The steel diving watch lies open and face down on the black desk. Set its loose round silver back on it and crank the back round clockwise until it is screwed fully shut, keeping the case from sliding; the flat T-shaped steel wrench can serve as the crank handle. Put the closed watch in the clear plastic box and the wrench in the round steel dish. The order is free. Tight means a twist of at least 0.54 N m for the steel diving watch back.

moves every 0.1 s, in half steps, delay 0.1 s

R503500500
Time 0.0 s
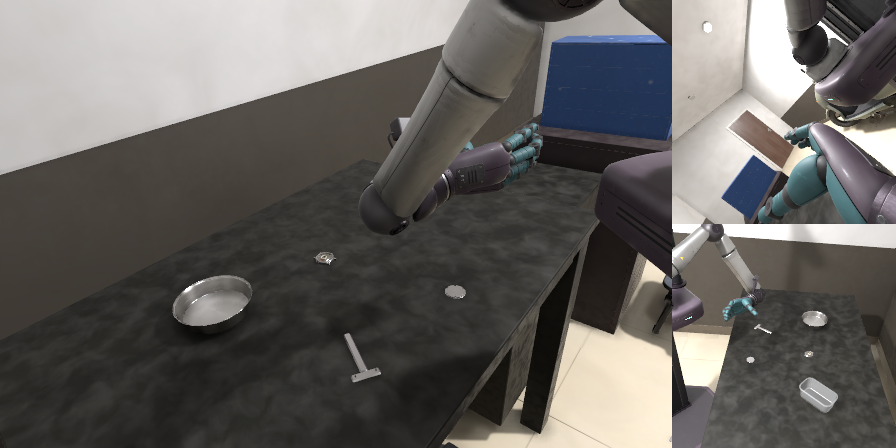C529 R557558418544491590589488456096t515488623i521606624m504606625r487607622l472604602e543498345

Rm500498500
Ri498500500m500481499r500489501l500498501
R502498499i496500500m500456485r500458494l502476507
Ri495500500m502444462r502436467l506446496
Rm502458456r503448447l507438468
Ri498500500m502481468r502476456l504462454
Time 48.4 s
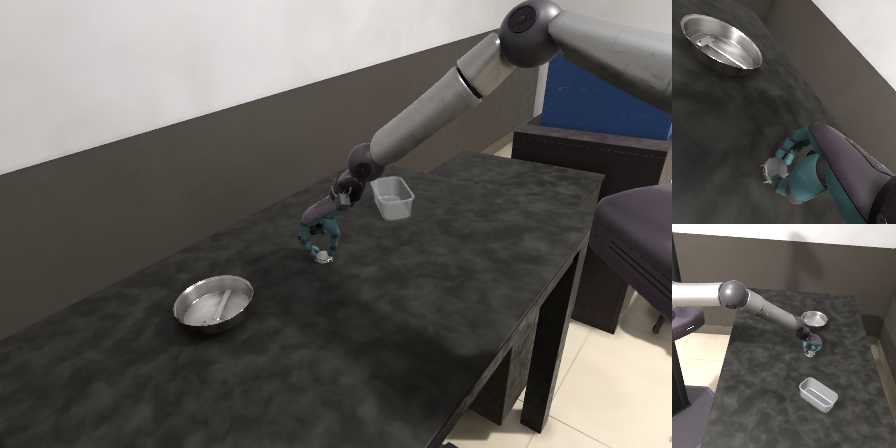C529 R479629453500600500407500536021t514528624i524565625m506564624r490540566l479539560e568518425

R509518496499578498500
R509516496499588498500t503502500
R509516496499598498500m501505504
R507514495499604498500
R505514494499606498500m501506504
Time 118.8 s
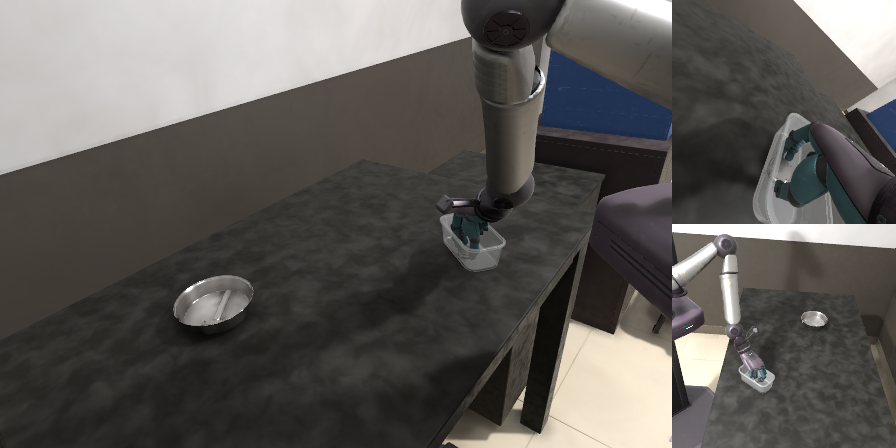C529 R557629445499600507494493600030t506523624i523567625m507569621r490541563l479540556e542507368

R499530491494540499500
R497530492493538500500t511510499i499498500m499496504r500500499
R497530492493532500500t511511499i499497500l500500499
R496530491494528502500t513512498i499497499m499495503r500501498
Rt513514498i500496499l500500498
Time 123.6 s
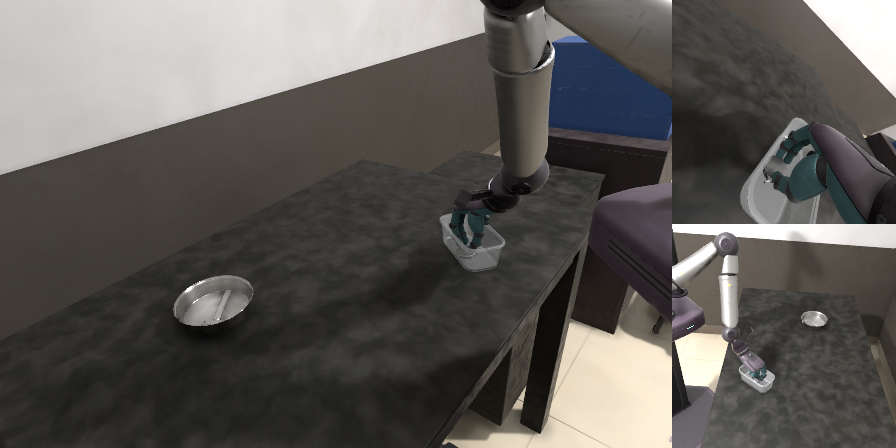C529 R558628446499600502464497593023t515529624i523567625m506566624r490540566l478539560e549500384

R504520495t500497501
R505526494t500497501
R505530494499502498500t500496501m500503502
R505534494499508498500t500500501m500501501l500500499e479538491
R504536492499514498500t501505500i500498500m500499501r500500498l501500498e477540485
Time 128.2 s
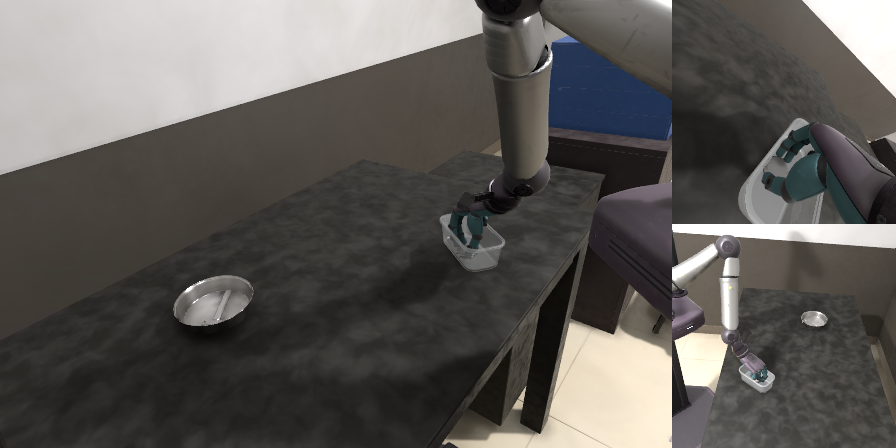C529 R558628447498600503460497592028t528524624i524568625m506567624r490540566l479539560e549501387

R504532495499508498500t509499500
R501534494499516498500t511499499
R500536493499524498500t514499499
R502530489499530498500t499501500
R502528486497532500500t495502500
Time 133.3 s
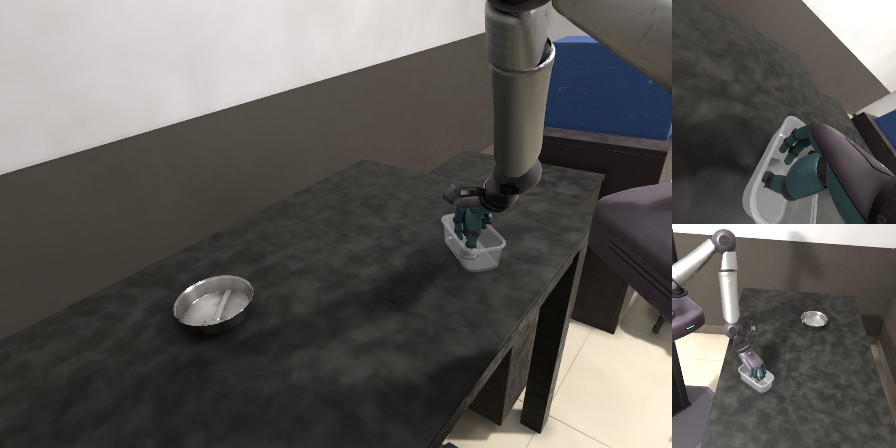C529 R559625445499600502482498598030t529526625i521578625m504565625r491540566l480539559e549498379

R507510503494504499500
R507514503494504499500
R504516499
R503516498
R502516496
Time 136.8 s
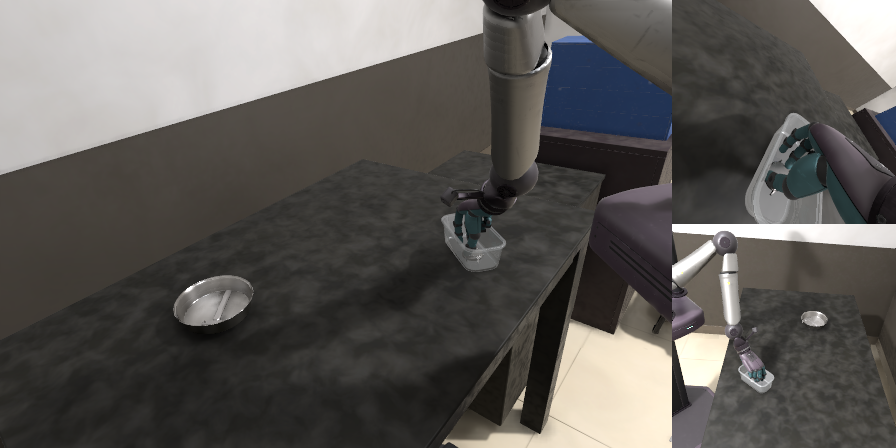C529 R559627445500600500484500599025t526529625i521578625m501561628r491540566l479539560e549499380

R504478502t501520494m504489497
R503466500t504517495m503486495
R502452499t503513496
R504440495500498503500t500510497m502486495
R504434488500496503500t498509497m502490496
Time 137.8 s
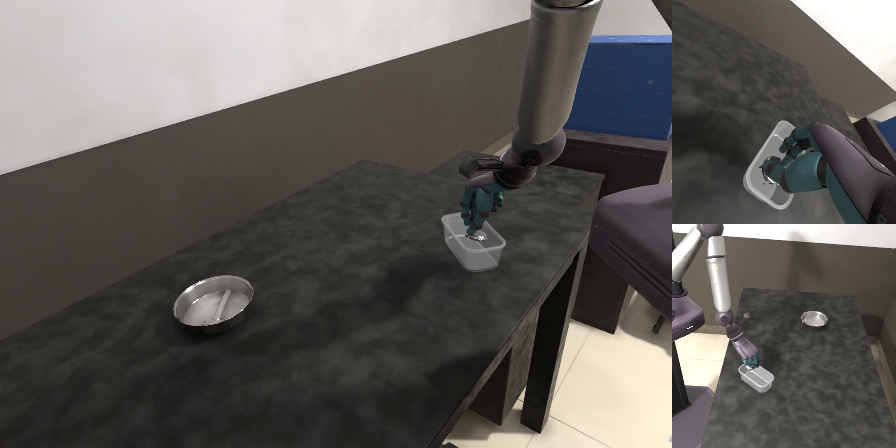C529 R560611435495600498473500596017t536538622i521578625m506563630r491540566l479539560e561481375

R509500454499490506500e500498486
R506500471500494503500e500500490
hold
hold
hold
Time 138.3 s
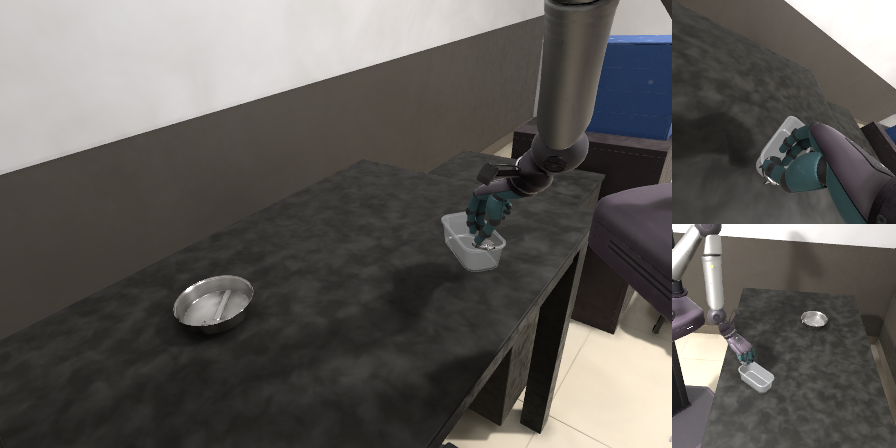C529 R561611429493600498468499595017t536538622i521578625m506563630r491540566l479539560e561480373

R502500499t496509497
Rt495503500i500504501m500494497r500500501
Rt492485504i500514501m501507499r500498512l500499504
Rt488465505i500521501m500522500r498508537l500500525
Rt488454500i500520498m499535498r496546553l496524546
Rt486463496i500514497m498536496r495564541l491557540
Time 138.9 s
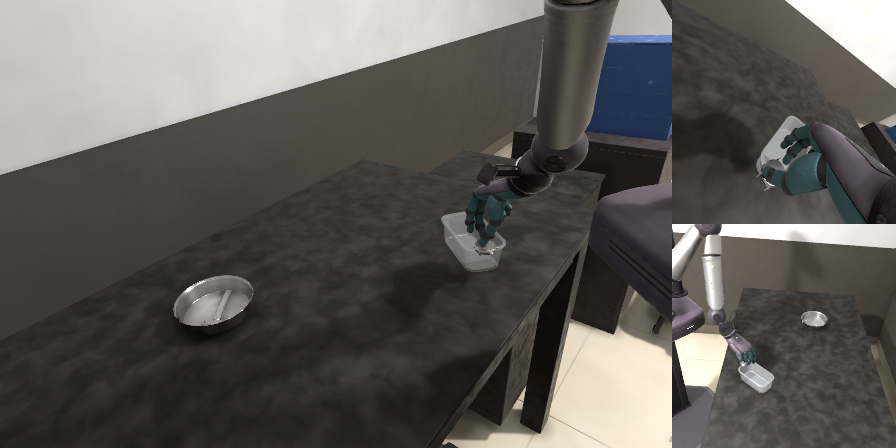C529 R561612429493600498469500595055t527516628i521596627m506576630r490540592l480536575e561480373

Ri500507498r499557517l492563517
Rt493492498m499512497r501526501
Rr501511498l500517494
Rl501505497
Rr500503499
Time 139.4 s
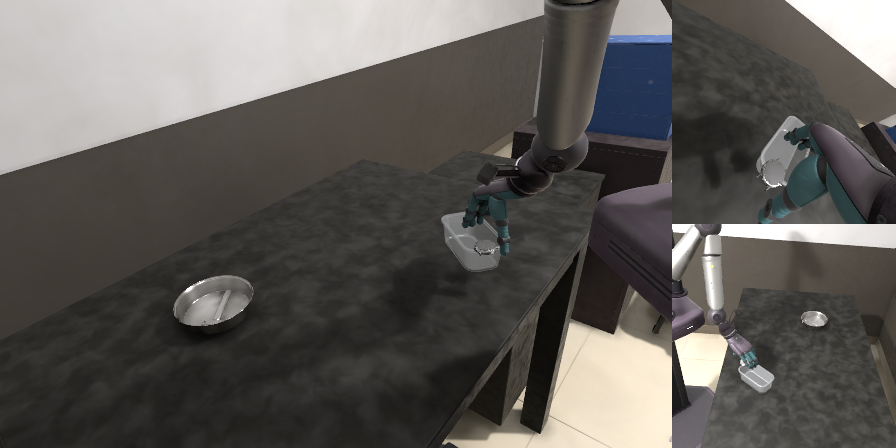C529 R561612429493600498468500595096t515488623i521605625m504606625r487605622l471602603e561480373

Rm500511498r500497500l499505497
Rm500516496l498506496
Rm500515496
Rm500511497
Rm500507498
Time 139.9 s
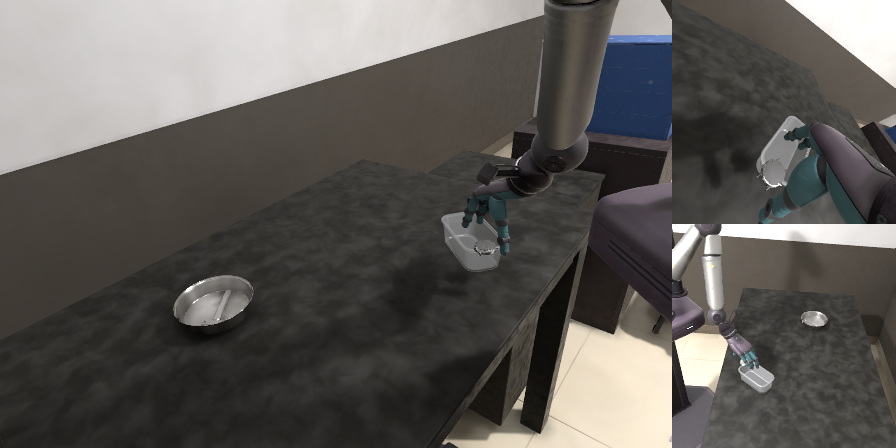C529 R561612429493600498469500595096t515488623i521605624m504622621r487603622l471605602e561480373

hold
Rm500502499
hold
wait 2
R503494498502486496500
R502488496504472492500
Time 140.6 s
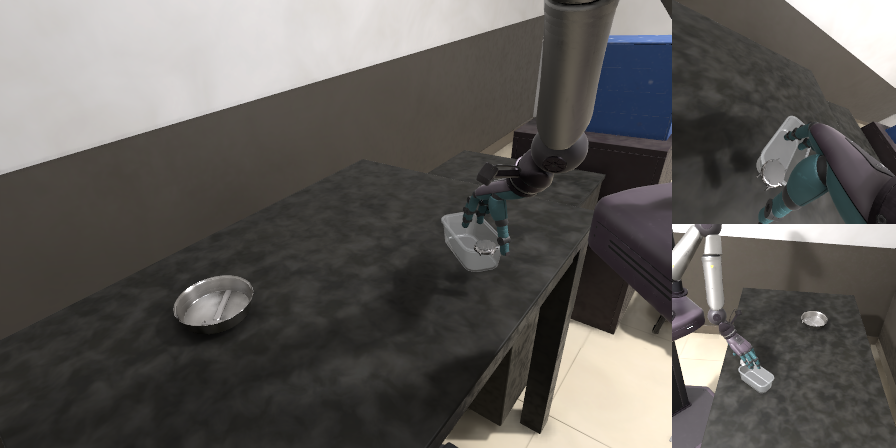C529 R561611429494600498467500594096t515488623i521605624m504628620r487603622l471605602e561480373

R502484496505462489500
R501482494505460489500
R501482494506460488500
R501484494506462491500
R502488496505474494500
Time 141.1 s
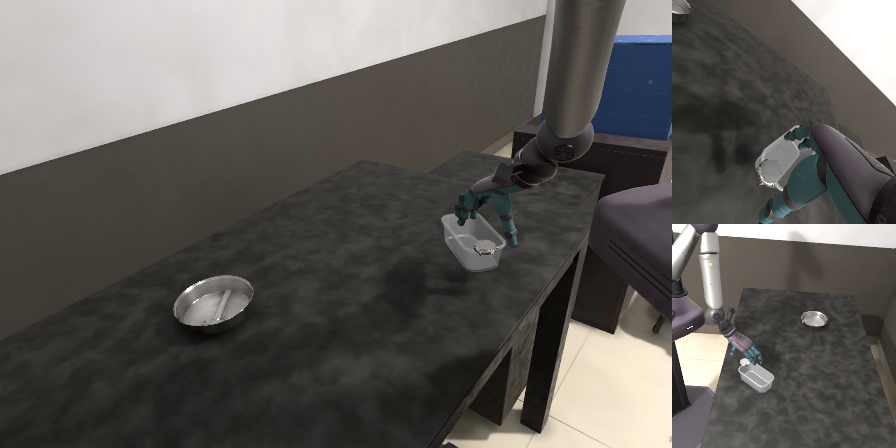C529 R561608428503600502439500579096t515488623i521605624m504628620r487603622l471605602e566476374

R503494498502486496500
hold
hold
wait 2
Ri499501500m500492503r500498500
Ri497501499m500459505r500481499l500495503
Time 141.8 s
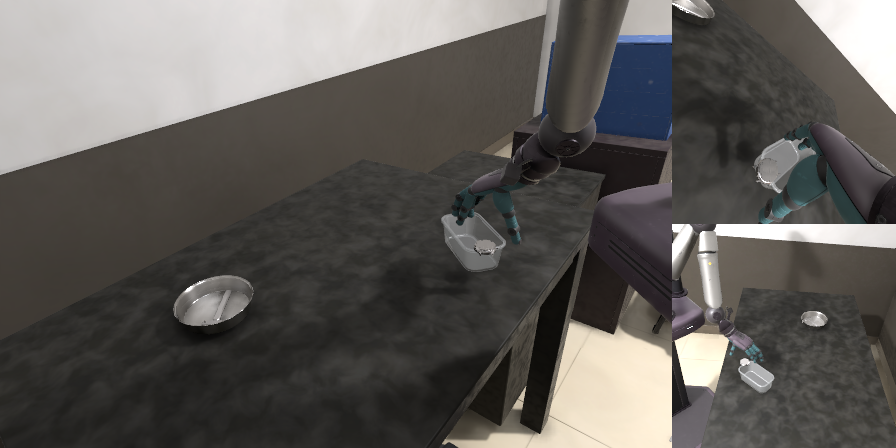C529 R562607428504600503436500577096t515488623i521605624m504628620r487603622l471605602e567475375

Ri495500499m501426483r501450485l503464506
Ri495500499m502430460r502443460l508438486
Rm502458452r503460448l508443459
Rm501487469r502485460l506471455
Rl502495474
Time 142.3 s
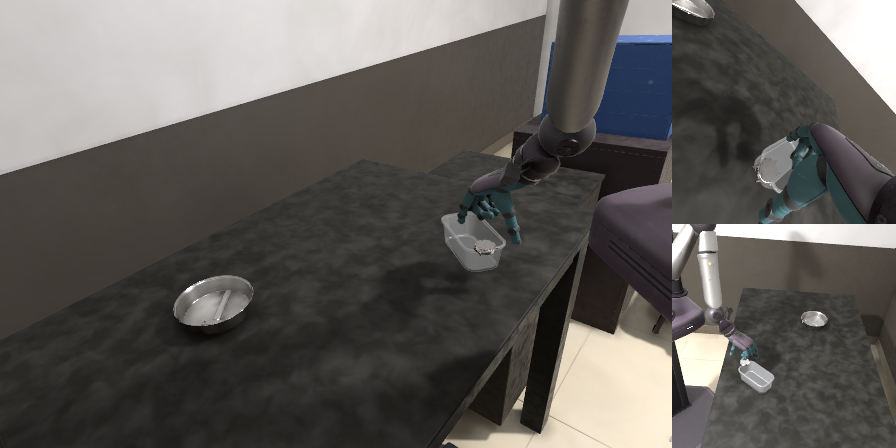C529 R562607428504600503436500577072t515488623i515605623m506544578r490540571l480538571e567475375

Rm500499496l500500492
Rr500500499
Rl500500498
Rl500500498
Rt500508501i500492502l500501497
R502504499t500516501i500481496
R502510499t500515499i500482495
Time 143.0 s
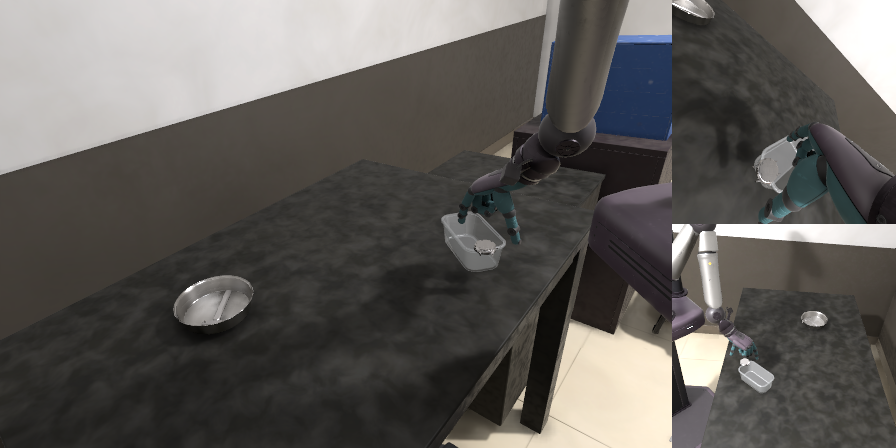C529 R562607428504600503436500577065t515492624i515601624m506543574r490540566l479539561e567475375

R502514499t500512494i500485487
R502514499t500511487i500495493
R502514499t500504494i500496493
R502514499500500503500t500503494
R502514499t500502498i500498499e478522503
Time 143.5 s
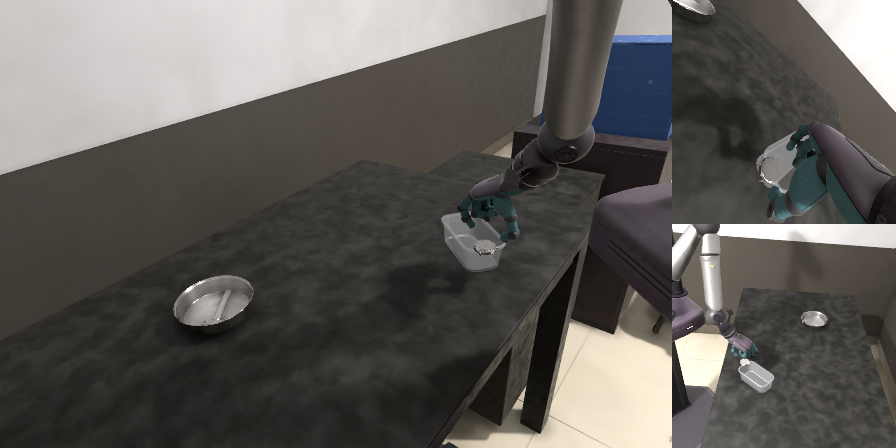C529 R561611428504600503436500577037t515510615i515580611m506543574r490540566l479539560e563479376

R503516500t500506497i500496500m500500499r500500498l500500498e477522502
R502516499t500502499i500499500m501500500r500501500l500500499e481520501
R502514499t500503500i501497498m500500499r500500499l500500499e483518504
R502510499t500505500i501494498m500500497r500500497l500500497e490512503
Rt500498498i500502499m500500501r500500501l500500501e493506500
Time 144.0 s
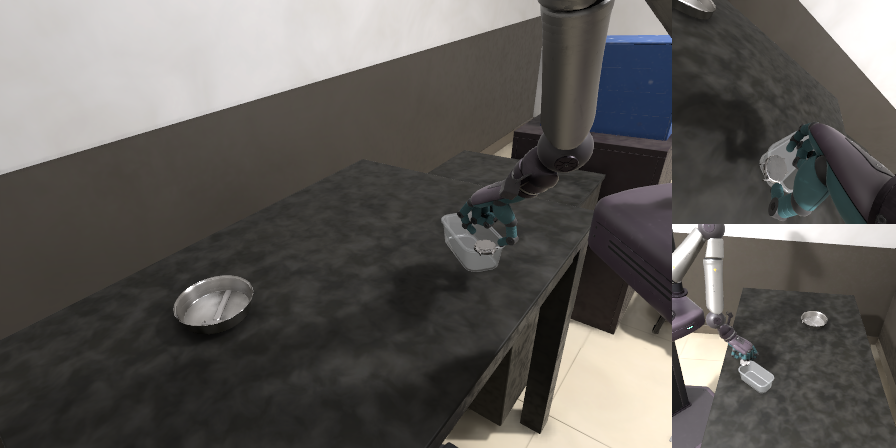C529 R561614428503600502436500577029t515516613i516576610m506543573r490540565l479539558e559483377

Rt500497497r500500501
Rm500500502l500500502
hold
hold
R502504499
R501512502502502499500
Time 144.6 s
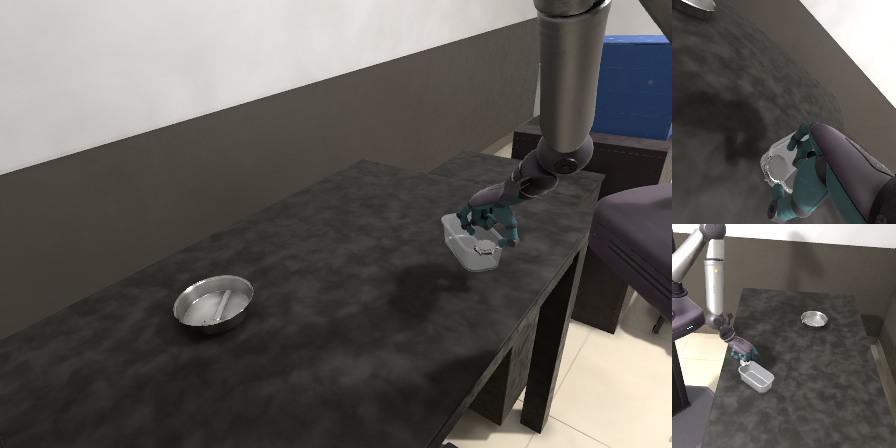C529 R561615428503600503436500577034t515513610i515580610m506543574r490540566l478539559e559484377

R501518502
R502522499
R502520499
R502518499
R502514499
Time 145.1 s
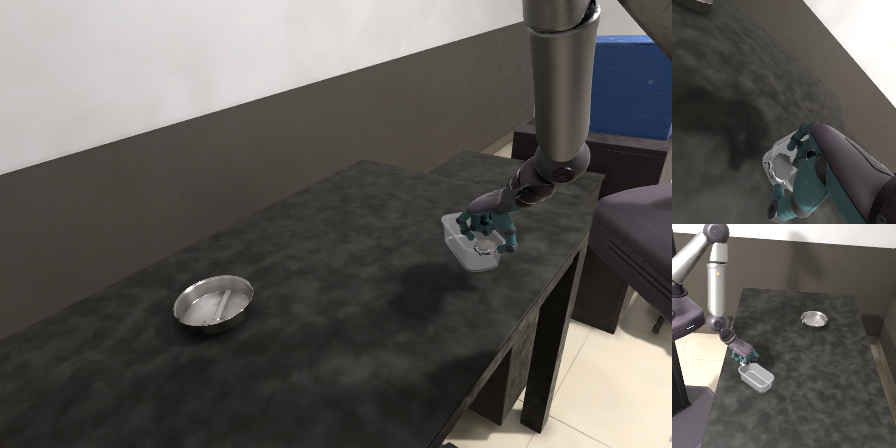C529 R561619428504600503436500577034t515513610i515580610m506543574r490540566l478539559e555489378

R503510498
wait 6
R502498499
hold
hold
Rt501505497i501495498
hold
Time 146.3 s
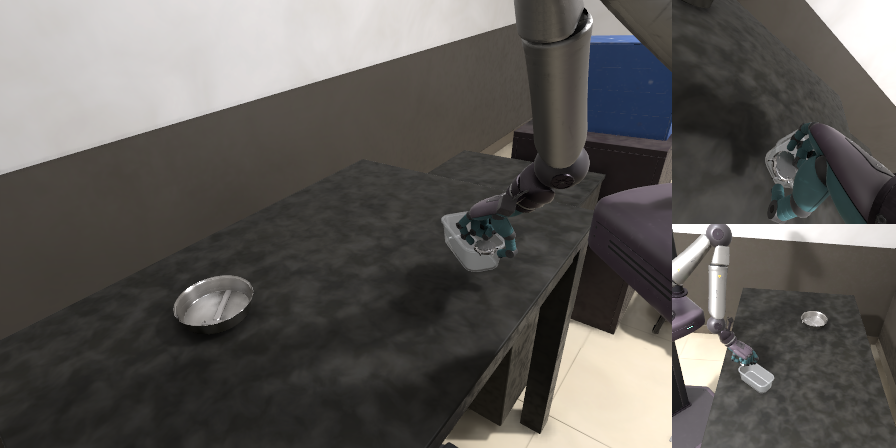C529 R561620428504600503436500577033t515513609i515580610m506543574r490540566l478539559e554490379

Rt501505497
Rt500503499i500495499
Rt500505500i500495500
Ri500495500
Rt500500499i500499500
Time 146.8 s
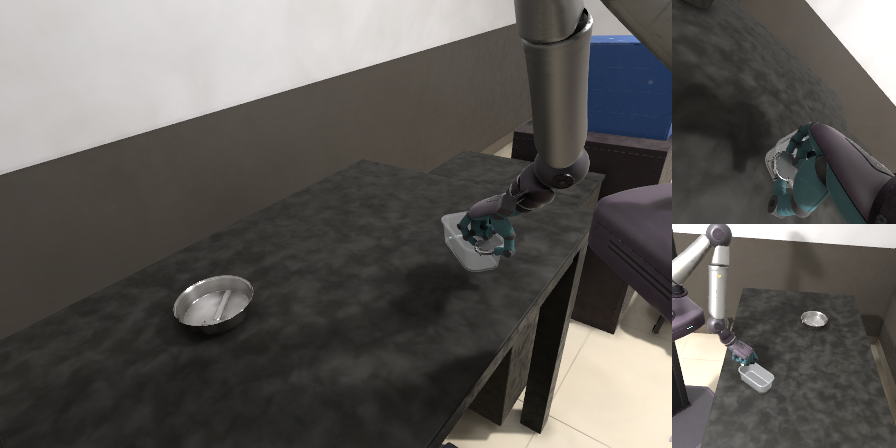C529 R561620428504600503436500577023t516520607i516572608m506543574r490540566l478539559e554490379

Rt500503499i501496498m500500499r500500499l501500499
Rt500506498i501493497m500500497r500500497l501500497
Rt501508498i502492496
Rt501508498i502490497m500500497r500500497
Rt501509498m500500497r500500497l501500498
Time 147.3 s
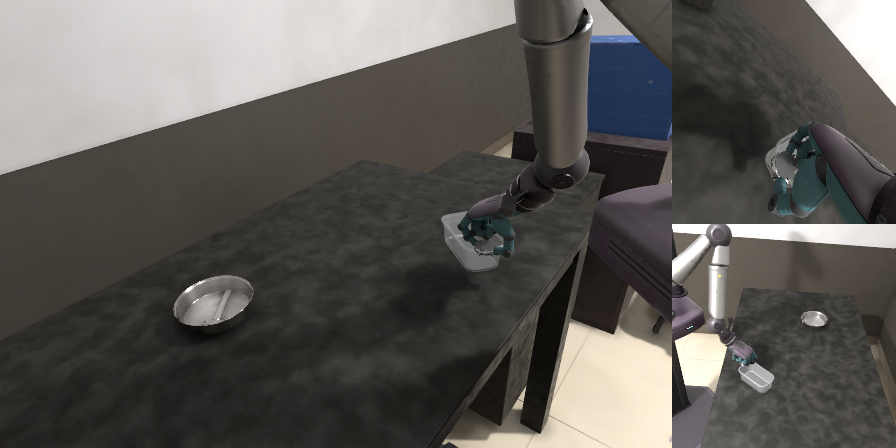C529 R561620428504600503436500577022t517520606i517571607m506543571r490540563l479539557e554490379

Rm500500497l501501498
Ri501491497m500500497r500500497l500501498
Rm500500497r500500497l500500498
hold
R502496499m500500497r500501498l500501498
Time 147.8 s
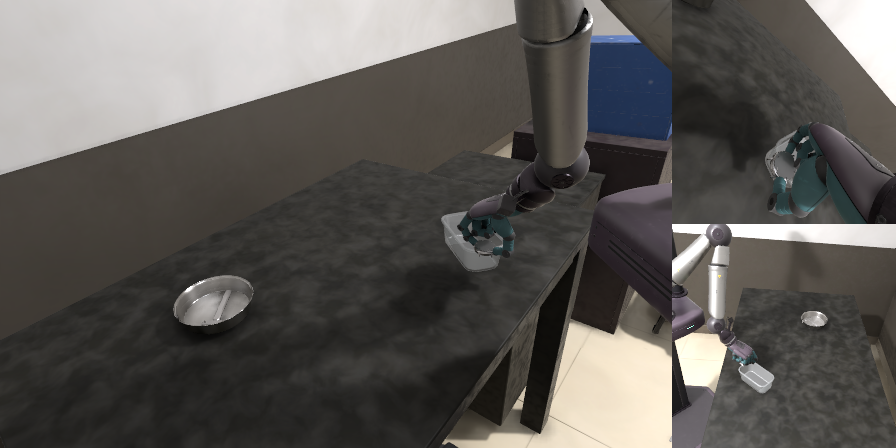C529 R561620428504600503436500577022t517521607i517571608m506544567r490540559l479540554e554490379

R502490499
R500486507500502500500
R499488523500510500500m500501498r499501499l500501499
R499492537500516500500
R498494546500520500500
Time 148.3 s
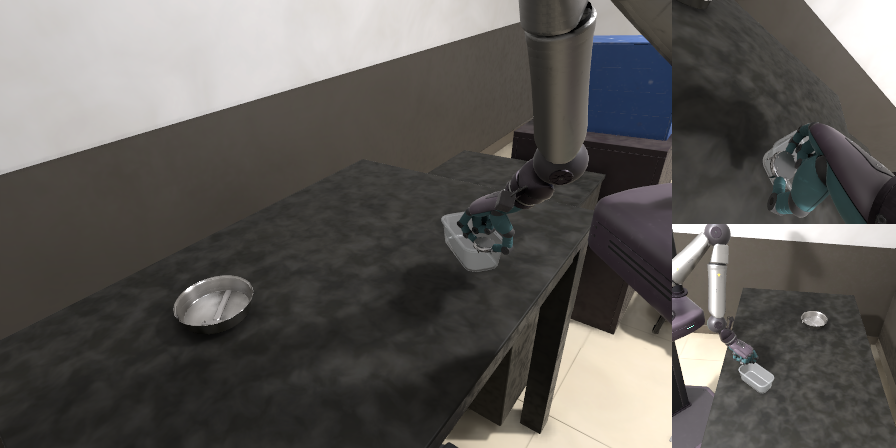C529 R561619430504600503439500579022t517521607i517571608m506544564r490541557l478542552e556488379

R497496548500520500500t499509497m500501499r500501499l500500499
R496496550500520500500
R497496548500520500500
R496496547500520500500
R498496538501518502500
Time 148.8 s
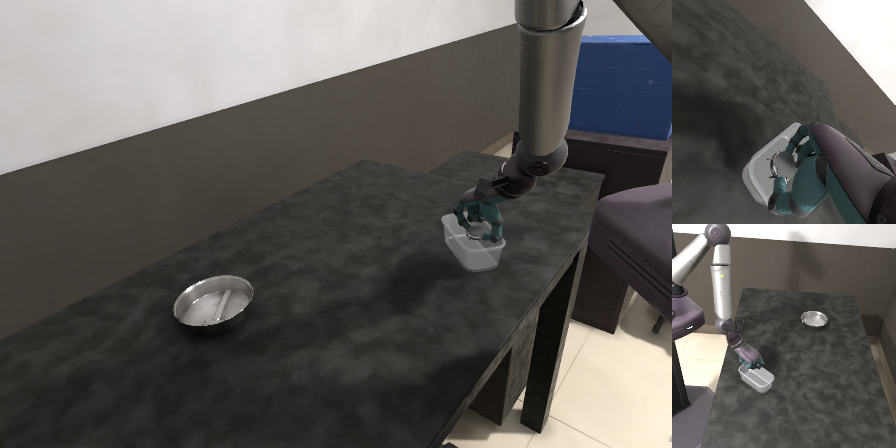C529 R560618441504600502452500588022t517521607i517571608m506545562r490542556l478542551e558487384

R499496523
hold
hold
hold
R499506506503506493500
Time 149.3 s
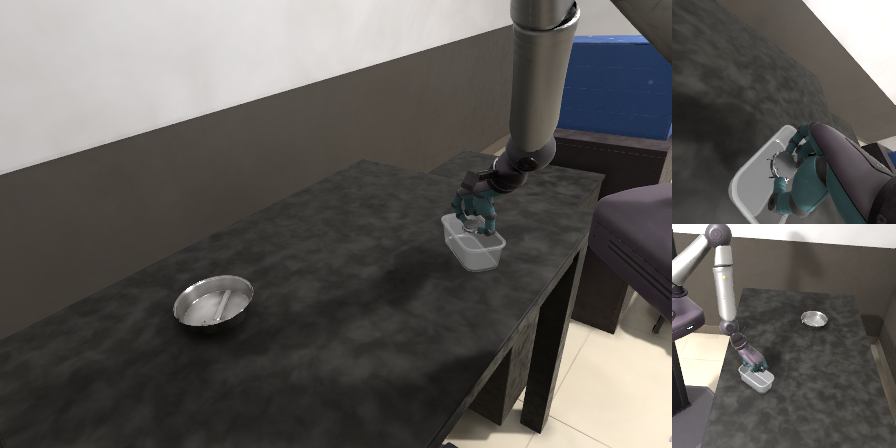C529 R560618445504600502457500590022t517521607i517571608m506545562r490542556l478542551e558487384

R495516511505510489500
R494528509e456546472
R498538504e459552487
R503542500502502499500e467550499
R504544499e473548507
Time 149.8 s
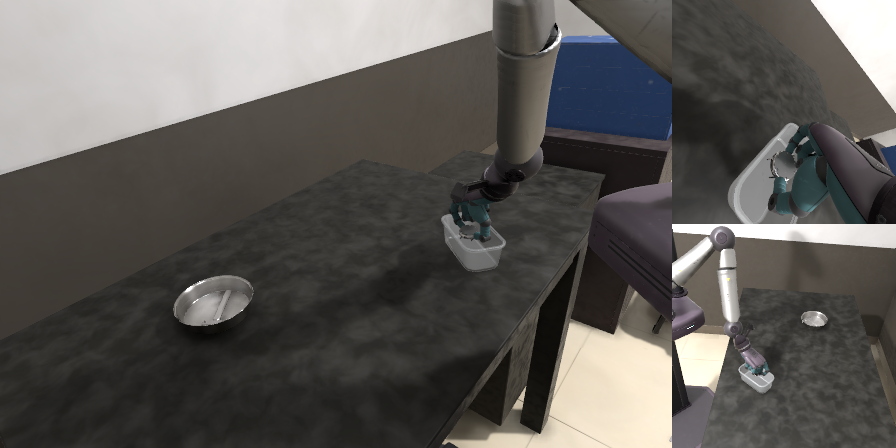C529 R559624447509600504462500592022t517521607i517571608m506545562r490542556l478542551e550496381

R502540499e477544506
R502536499e479540505
R502530499
R502526499
R502520499
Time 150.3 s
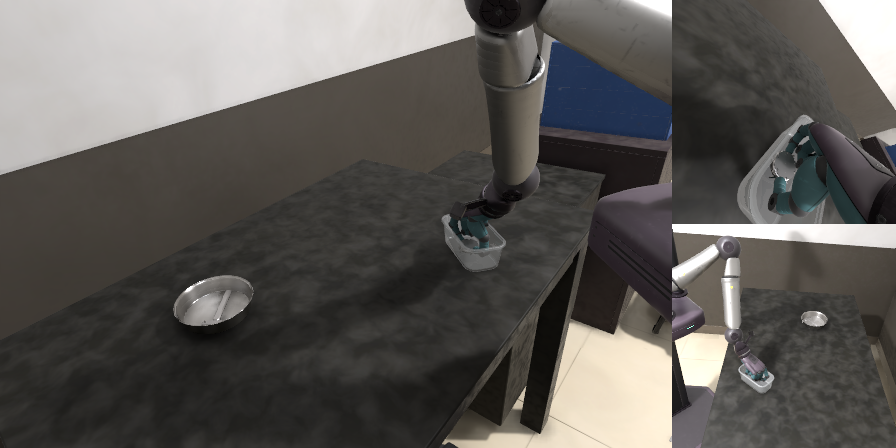C529 R559633447509600504462500592022t517521607i517571608m506545562r490542556l478542551e546505383

R500514497
R500508497
R499504498
hold
hold
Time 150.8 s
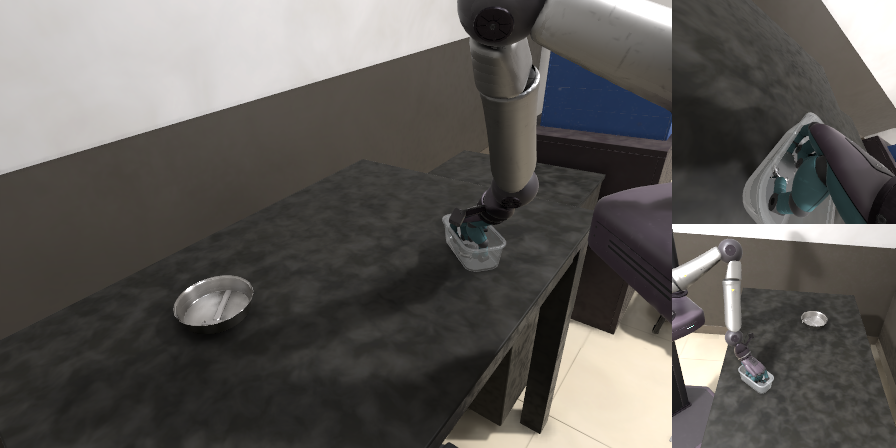C529 R559634447509600504462500592022t516521607i517571608m506545562r490542556l478542551e545507383

R502500499t501506498i501493498r500501500
R502498499t500502499i500497499
Rt500499500i500501500r500499500
Rt499497500i499503500r500499500
Rt498495501i500505500
Rt499493502i499508500m500499505r500499504l500498504
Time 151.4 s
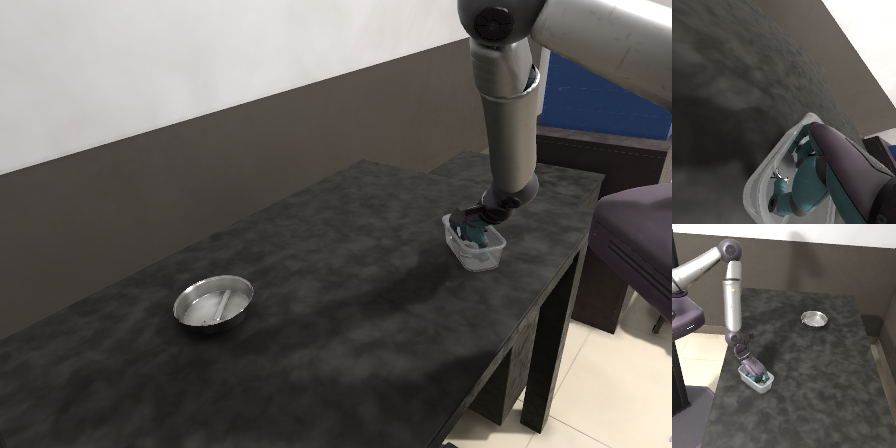C529 R559634447509600504462500592027t515518607i516574608m506545562r490542556l478542551e545507383

Rt500496501i499506500m500498507l500499503
Rt501499500m500499508r500499507l501498506
R502498499t500501499m500500506
R502490499t500501500i500499500m500500505r500500504l500500503
R502482499r500500502l500500502
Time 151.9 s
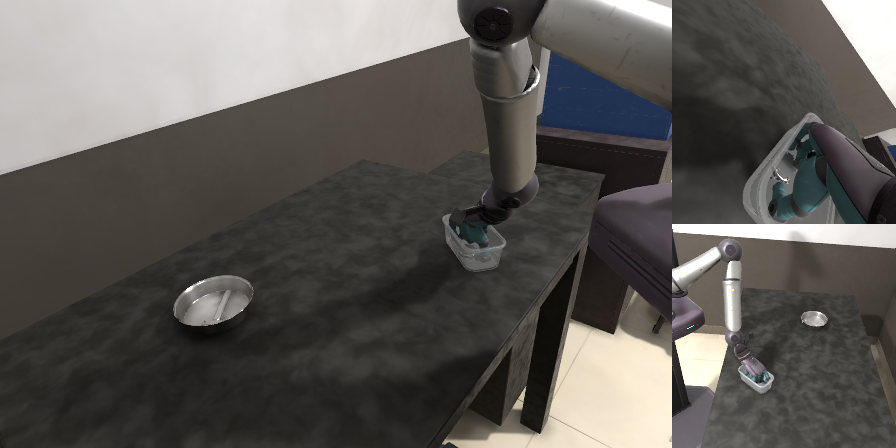C529 R559634447509600504462500592032t515515607i516580608m506544572r490540564l479539557e546506383

R502470499r500500502l500500502
R502462499
R502452499
R502444499
R502434499
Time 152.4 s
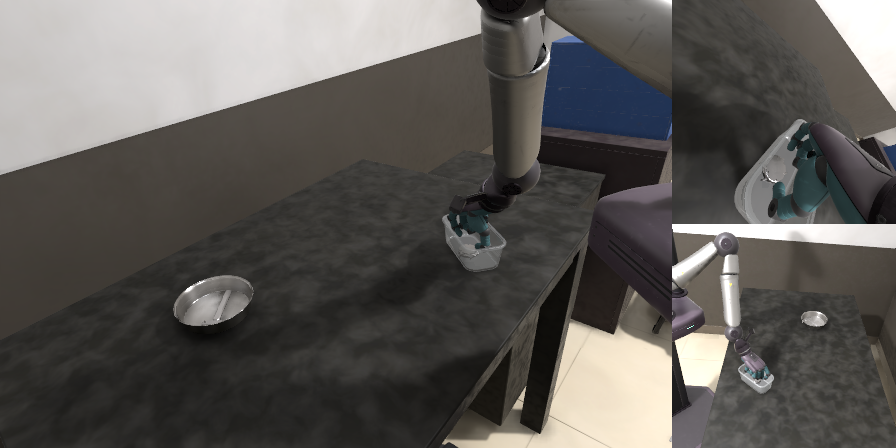C529 R559625447509600504462500592031t515515608i516579608m506543574r490540566l478539559e550497382

R504426495498502501500
R502430479499512508500
R505444459496520515500
R503466442494526519500
R504482436494526519500e511478453
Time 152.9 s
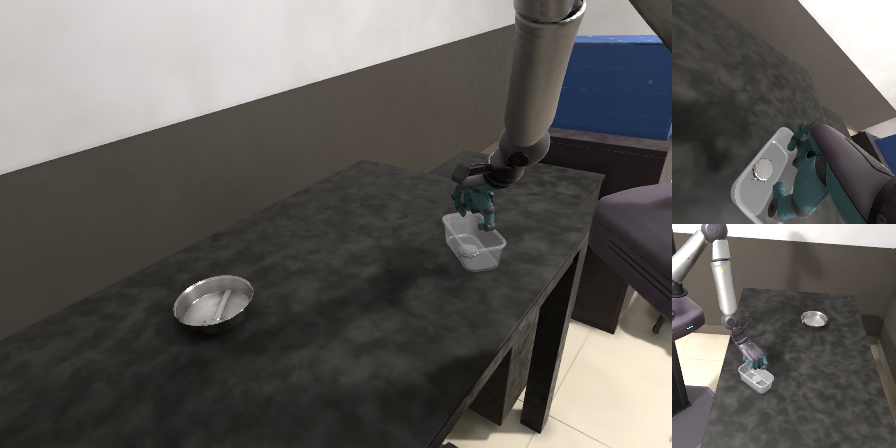C529 R559612441502600501471499596031t515515608i516579608m506543574r490540566l478539559e559483375

R503494442494522516500e500490456
R503498452496514512500e498496462
R504500470497508507500
R504500485
hold
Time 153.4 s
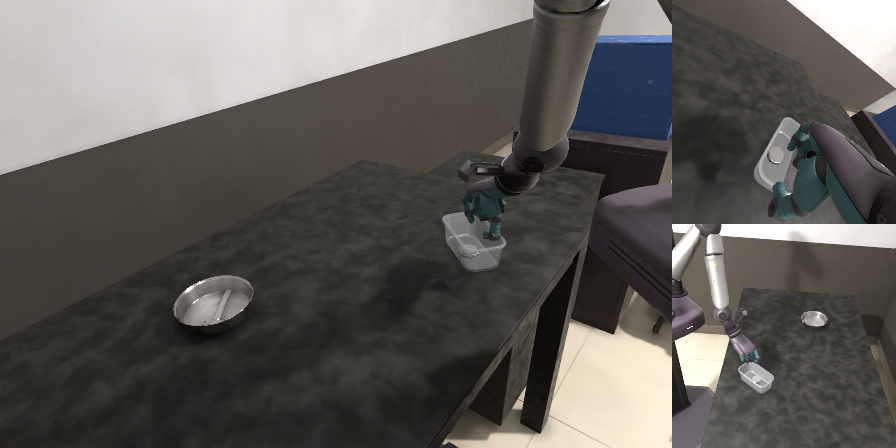C529 R559612432494600499482500598031t515515608i516579608m506543574r490540566l478539559e559482368

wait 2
Rt501499501i500501502m500500501
Rt502496508i500506510m499501512r500500504l501499501
Rt502487514i502516516m498514535r499501525l502497513
Rt498479514i504521514m498537547r496526550l499509538
Rt499478507m499557537r497560550l495542547
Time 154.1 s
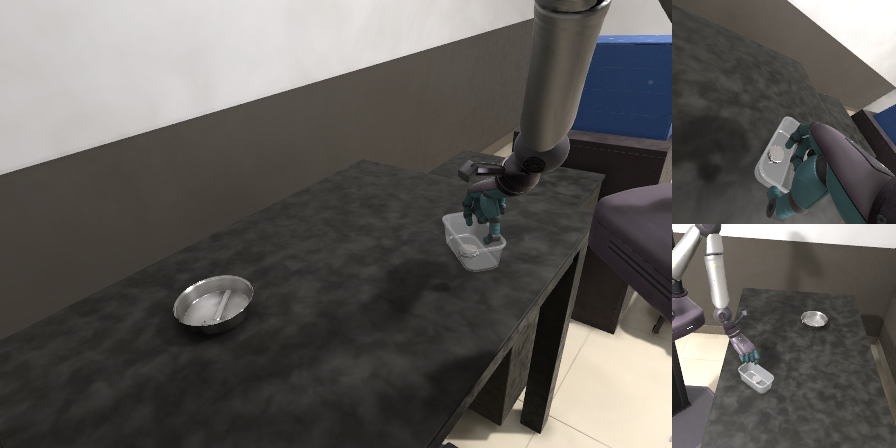C529 R559612432494600499482500598069t516498623i518600625m504565617r488550605l480539586e559482368

Rt499486502i504506501m500543517r498564529l491566528
R502498499i502504499m500526502r501541507l492554507
Rt499498500m500513500r501517498l499525496
Rt499499500m500508500r500505499l501507497
Rl501504498
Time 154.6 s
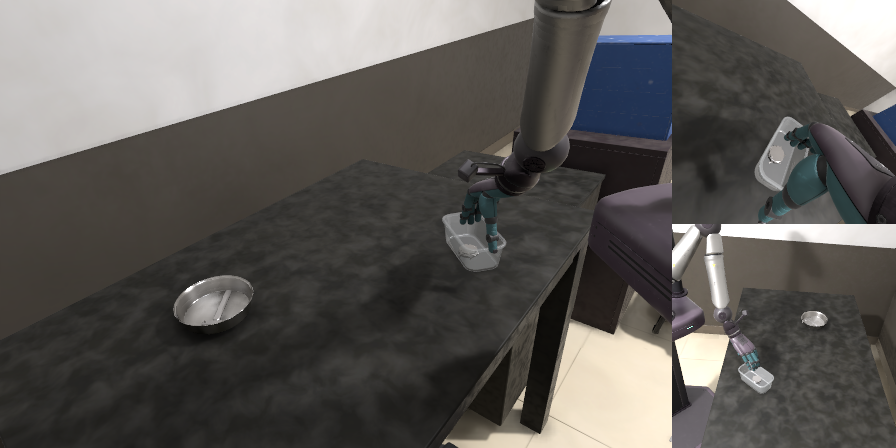C529 R559612432494600499482500598096t515488623i521606624m504606626r488606622l473600605e559482368

Ri501504499m500507499r500499500l500502499
Ri501504498m500507498r500499500l499502499
Rm500507498l499503498
Rm500507498
Ri500503499m500507498
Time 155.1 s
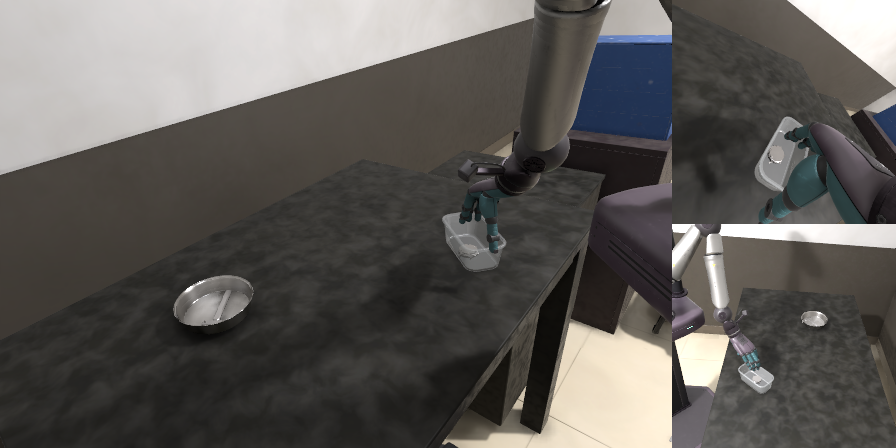C529 R559612432494600499482500598096t515488623i521606624m504614624r487605622l472602603e559482368

Rm500507498l499502499
Rm500507497
Ri500502499m500507497
Rm500507497l500503498
Rm500507497l500503498
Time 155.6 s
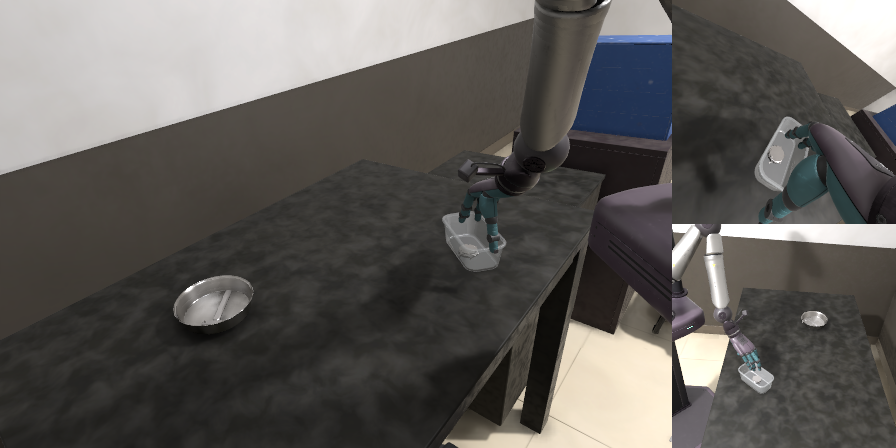C529 R559612432494600499482500598096t515488623i521608623m504626620r487605622l471605602e559482368

hold
Rm500504498
Rm500503499
Rm500503499
R502504499500498500500l499502499
R500512497498494501500m500502499
R502524496498490501500m500502499l499502499
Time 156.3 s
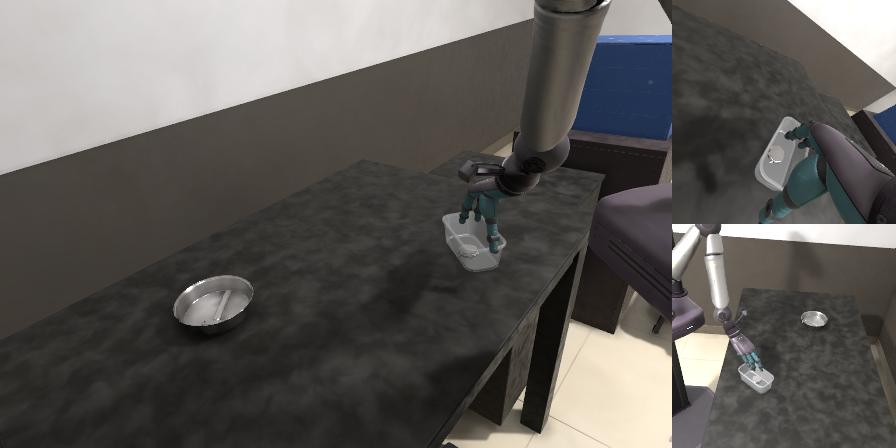C529 R559612432493600499480500598096t515488623i521607624m504634616r488605622l471607601e559482369

R508536497500482500500m500502499
R510544497500482500500m500502499
R509548499
R504544499m500502500
R503538498m500502500
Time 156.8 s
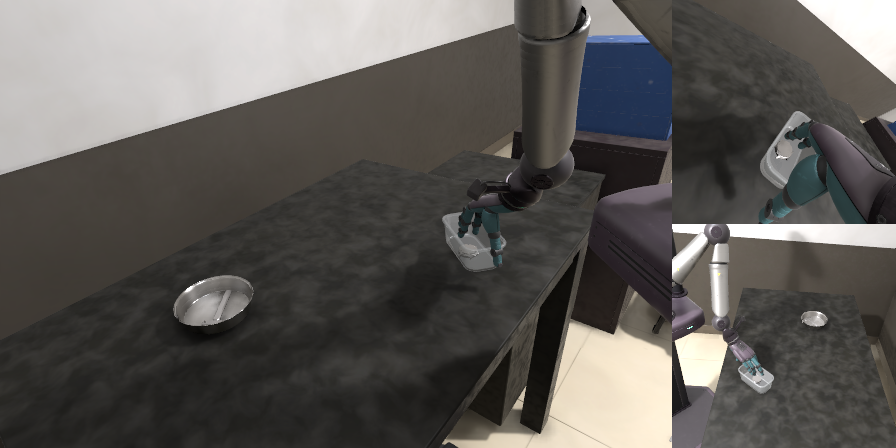C529 R560623432494600497471501596096t515488623i521607624m504637615r487605622l470608600e553491377

R504530499m500502499
R504520499m500502499
hold
R502504499
hold
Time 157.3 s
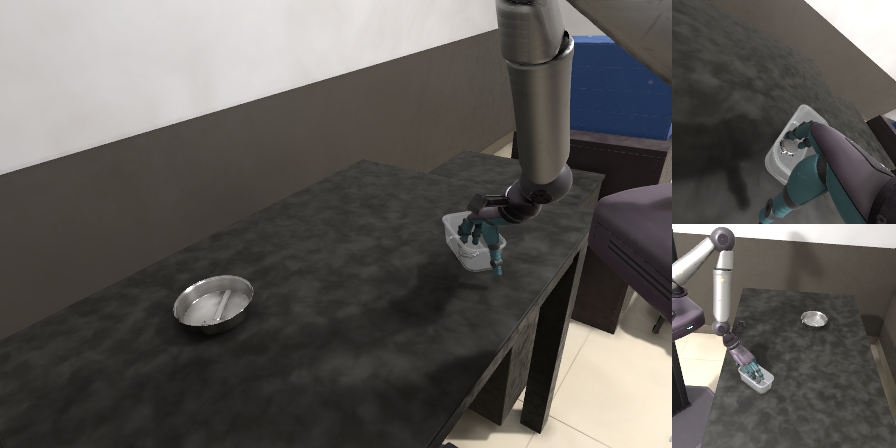C529 R560626432494600497471501596096t515488623i521607624m504640614r487605622l470608600e550496379

hold
hold
R504504499501498502500
R506508498501496502500
R506510498
R504508499
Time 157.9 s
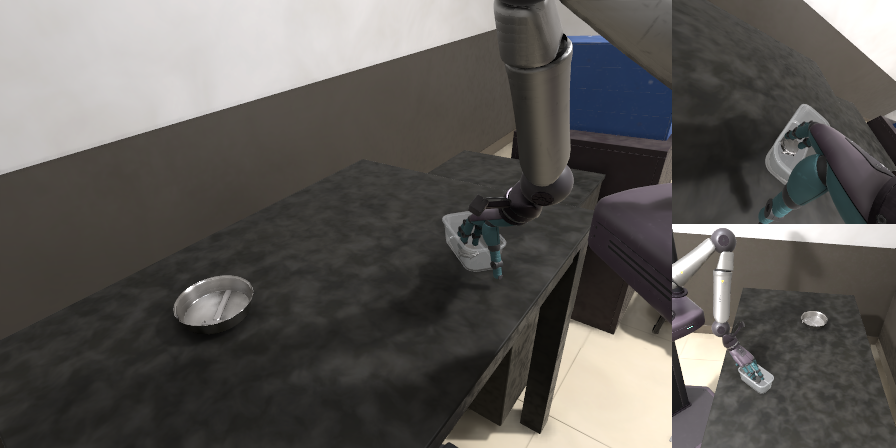C529 R561627432493600498470500595096t515488623i521608623m504640614r487605622l470608600e549497380

R503506500e492510499
R503506500499498498500e496508501
R504506499497492500500e498506511
R504504499497486500500
R507504500497482500500r499500500
